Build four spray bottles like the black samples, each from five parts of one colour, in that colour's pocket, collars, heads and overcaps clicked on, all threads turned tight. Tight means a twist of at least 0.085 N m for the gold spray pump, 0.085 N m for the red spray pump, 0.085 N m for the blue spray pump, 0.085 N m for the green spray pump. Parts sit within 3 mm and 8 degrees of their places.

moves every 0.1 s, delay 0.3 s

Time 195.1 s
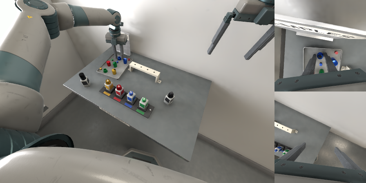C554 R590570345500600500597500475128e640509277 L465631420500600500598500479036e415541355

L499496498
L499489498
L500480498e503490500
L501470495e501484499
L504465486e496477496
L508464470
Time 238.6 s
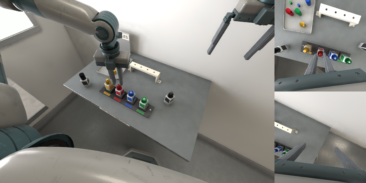C554 R590570346500600500597500475128e640510277 L474607341500600500599500488025e393513340

L488510565e503515508
L488513566e507515510
L488514566e511514511
L488514566
L488514566
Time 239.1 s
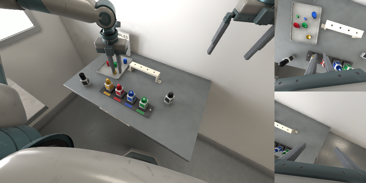C554 R590570346500600500597500475128e640510277 L471606362500600499599500488025e392516340

L488515566
L489516565e524521517
L490517560e525520516
L491518553e526518515
L493518539e521517512
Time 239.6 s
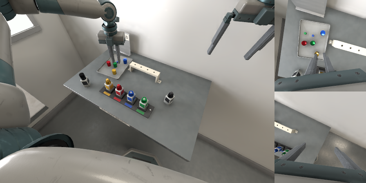C554 R590570346500600500597500475128e640510277 L466612389500600499599500488025e396522345

L496518526
L498515514
L500511506
L500506501
hold
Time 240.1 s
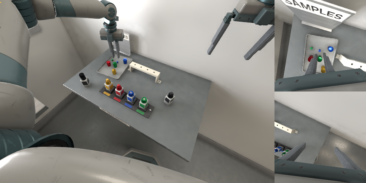C554 R590570345500600500597500475128e640509277 L462620409500600499599500488025e405530350

hold
hold
hold
L500503499
L500507498
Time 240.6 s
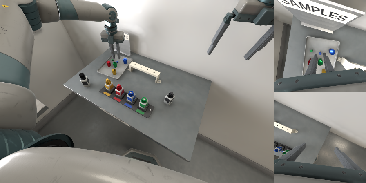C554 R590570345500600500597500475128e640510277 L463623411500600500599500488025e406532351

L500514498
L500518498
L499519499
L499517499
L500512499
L500507499
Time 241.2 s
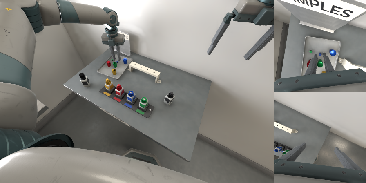C554 R590570345500600500597500475128e640510277 L463628410500600500599500488025e406534351

hold
L500501499
hold
L500499499500500500475
hold
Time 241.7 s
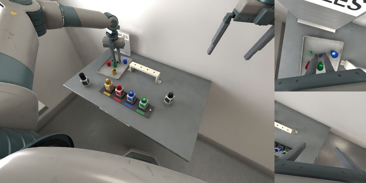C554 R590570345500600500597500475128e640510277 L463632410500600500599500488025e406537352

hold
hold
L500495499
L499489499
L500479498
L500470495e499484497
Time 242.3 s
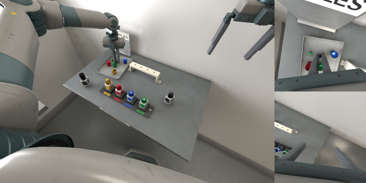C554 R590570345500600500597500475128e640510277 L463632410500600500599500488012e406537352

L504466486e497479495
L510468471e493477493
L516473454e489478491
L520477442e487479490
L522479434e489479490
